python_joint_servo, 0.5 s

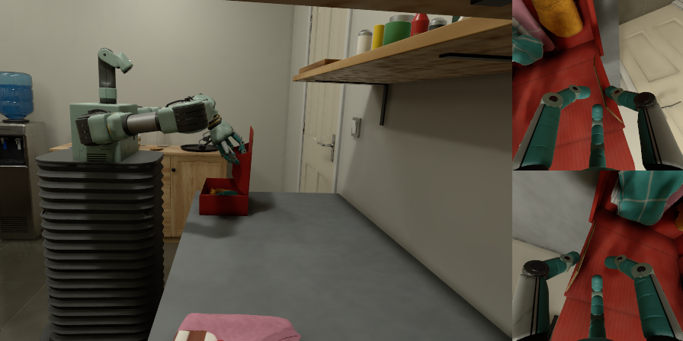R joints 100 28 -86 120 -154 120 149, 531 -97 217, 58 -6 -81, 18 98 6, 37, tips 0 -38 147, 19 10 147, -18 10 147. L joints 104 31 -91 121 -149 112 154, 532 115 216, 58 5 -81, -17 98 -6, 26, tips 0 22 147, 18 -11 147, -18 -11 147. Torso joints 300. Base. Camera 470 -1425 443, 10 98 -20, 99 -9 4
right.servo_j([1.754, 0.489, -1.496, 2.092, -2.696, 2.099, 2.609])
right.gripper.move(0.037)
right.move_thumb(0.000, -0.038, 0.147)
right.move_index(0.019, 0.010, 0.147)
right.move_middle(-0.018, 0.010, 0.147)
left.servo_j([1.823, 0.547, -1.587, 2.114, -2.595, 1.957, 2.679])
left.gripper.move(0.026)
left.move_thumb(0.000, 0.022, 0.147)
left.move_index(0.018, -0.011, 0.147)
left.move_middle(-0.018, -0.011, 0.147)
torso.move(0.300)
base.move(0.000, 0.000, 0.000)

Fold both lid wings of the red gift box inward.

right.servo_j([1.752, 0.569, -1.486, 2.129, -2.634, 2.026, 2.463])
right.gripper.move(0.035)
right.move_thumb(0.000, -0.035, 0.147)
right.move_middle(-0.019, 0.010, 0.147)
left.servo_j([1.829, 0.622, -1.590, 2.148, -2.546, 1.890, 2.530])
left.gripper.move(0.025)
left.move_thumb(0.000, 0.020, 0.146)
left.move_middle(-0.019, -0.011, 0.147)
